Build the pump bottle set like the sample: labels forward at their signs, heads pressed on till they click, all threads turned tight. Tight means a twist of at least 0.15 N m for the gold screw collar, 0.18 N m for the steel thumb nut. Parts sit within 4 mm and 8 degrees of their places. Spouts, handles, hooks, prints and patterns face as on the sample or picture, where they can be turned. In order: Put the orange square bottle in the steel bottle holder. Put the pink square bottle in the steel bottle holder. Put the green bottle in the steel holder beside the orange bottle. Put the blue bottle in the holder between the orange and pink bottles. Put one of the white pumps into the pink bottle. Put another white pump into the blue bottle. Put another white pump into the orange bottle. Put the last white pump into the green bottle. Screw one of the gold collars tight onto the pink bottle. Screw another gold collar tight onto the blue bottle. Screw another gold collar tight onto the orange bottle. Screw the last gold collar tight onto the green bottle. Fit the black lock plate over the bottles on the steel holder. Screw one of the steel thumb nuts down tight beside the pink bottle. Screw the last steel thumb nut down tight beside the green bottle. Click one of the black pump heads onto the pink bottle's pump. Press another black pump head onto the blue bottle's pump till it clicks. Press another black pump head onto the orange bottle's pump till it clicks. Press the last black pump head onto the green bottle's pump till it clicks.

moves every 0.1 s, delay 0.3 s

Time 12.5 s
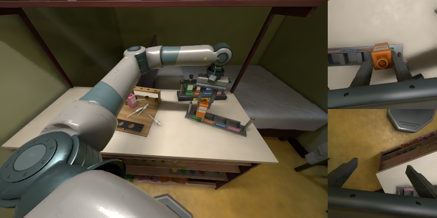C543 R612576270500600500418500557128e654523198 L558603362499600499406499533045e474544372 E534544

L504505504
hold
hold
hold
hold
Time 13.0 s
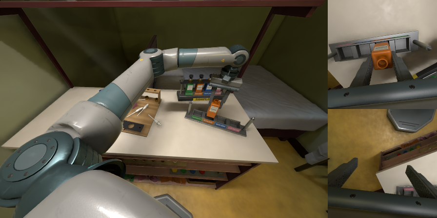C543 R612576270500600500418500557128e654523197 L572605365499600500409500541045e487545369 E534544

hold
L497499500
L497499501
hold
hold
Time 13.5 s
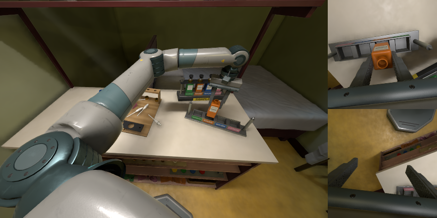C543 R612576270500600500418500557128e654523197 L572605365500600500409500541045e487545369 E534544

L498499500
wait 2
L498506499
L498514499499500500500
L498524499
R498499500 L499529499
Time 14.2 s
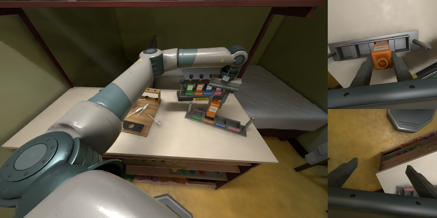C543 R612576270500600500418500557128e654523197 L572605366500600500409500541045e487545369 E534544

L499527499
L499521499
L498512499
hold
hold
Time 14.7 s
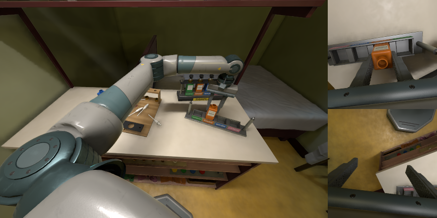C543 R612576270500600500418500557128e654523197 L572615365499600499409500541045e487550369 E534544

hold
hold
L499499500500500500511
hold
hold
hold
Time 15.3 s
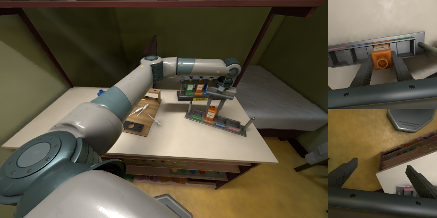C543 R612576270500600500418500557128e654523197 L572617365500600499409500541045e486552369 E534544

L499491499
L499478499
L493459501500497499500
L483442504500492500500
L465439509500486500500
L444449513500481500500
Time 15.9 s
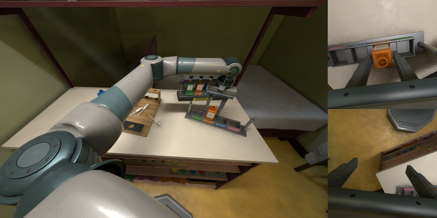C543 R612576270500600500418500557128e654523197 L572615365499600499409500541056e487551369 E534544

L426467518500477500508
L416482521500476500500e422491511
L412493522499475500500
L411497522499475500500
L410500521499475501500
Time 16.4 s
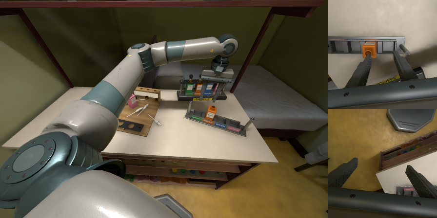C543 R612576270500600500418500557128e654523198 L557595369500600500403500523065e472541372 E534544

L410500521500475501500
L411500521500475501500
L411500521500475501500e423506483
L412500521500475501500e424504478
L412499521500475501500
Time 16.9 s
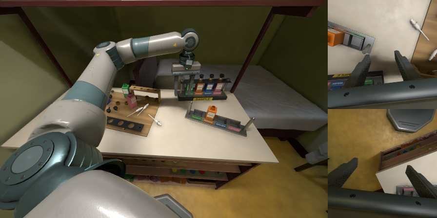C543 R612575270500600500418500557128e654523197 L523593378501600500401501489064e438541373 E534544

L412499521500475501500
L412499521500475501500
L412501521500475500500
L412503521500475500500
L416509520500476500500
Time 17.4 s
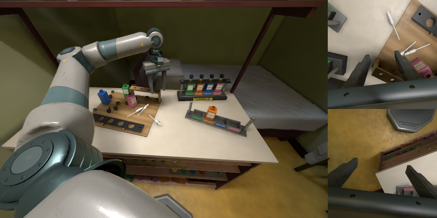C543 R612576270500600500418500557128e654523197 L488594388501600500411500455064e407543365 E534544

L424518517500477501500
L440525513500481501500
L461527508500486501500
L480521504500492501500
L492512501
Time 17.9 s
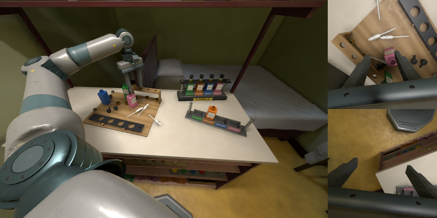C543 R612576270500600500418500557128e655523198 L454597397501600500431501428064e385548351 E534544

hold
L500500499501499500500
L500499498
hold
hold
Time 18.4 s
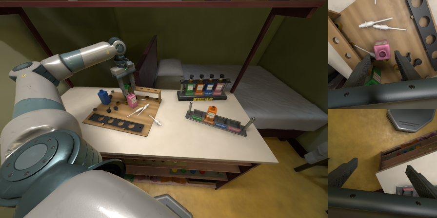C543 R612576270500600500418500557128e655523198 L444605399500600499440499420064e379550346 E534544

hold
hold
L501499499
L502498498
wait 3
L501501499
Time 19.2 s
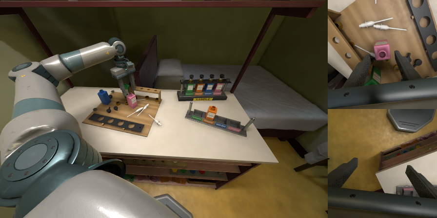C543 R612576270500600500418500557128e655523198 L444605399501600500441500419064e379550346 E534544

L500511498
L500523498
L500532498
L500534498
L500526498500501500500
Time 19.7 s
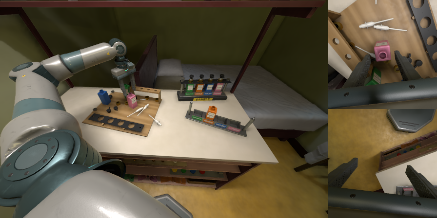C543 R612576270500600500418500557128e655523198 L445606399500600500441500419064e379550346 E534544

L500515499
L500506499
hold
hold
L500499498500500500477
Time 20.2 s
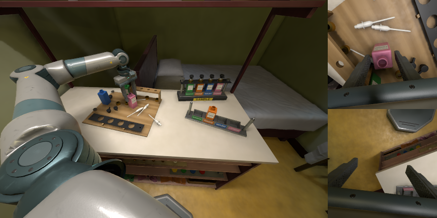C543 R612576270500600500418500557128e655523198 L445617399500600500440500420064e378552345 E534544

hold
hold
hold
hold
hold
